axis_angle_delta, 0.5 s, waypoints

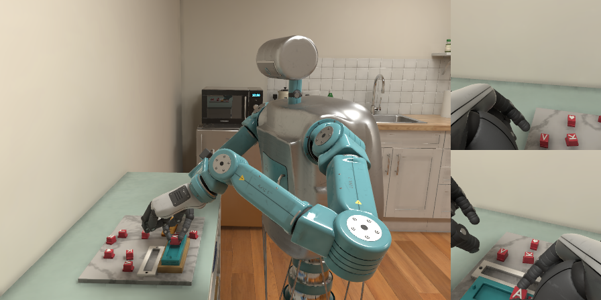R 463 142 67, 17 55 -82, 96 -29 0, 5, tips 15 32 124, 16 60 125, 7 45 63. L 502 214 130, 18 -54 -82, -94 -33 1, 29, tips 15 -16 124, 15 -77 125, 7 -43 74. Base. Camera 548 998 490, -24 -94 -23, -97 24 1

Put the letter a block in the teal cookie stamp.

right position: -0.1 -0.3 -0.8; rotation: 0.46 -0.31 0.83 0.2; gripper: 0.0; thumb: 0.1 1.1 -0.3; index: 0.2 -1.1 -0.3; middle: 0.0 0.0 0.0
left position: 0.0 0.0 0.0; gripper: 2.8; thumb: 0.0 0.0 0.0; index: 0.0 0.0 0.0; middle: 0.0 0.0 0.0
base: 0.0 0.0 0.0
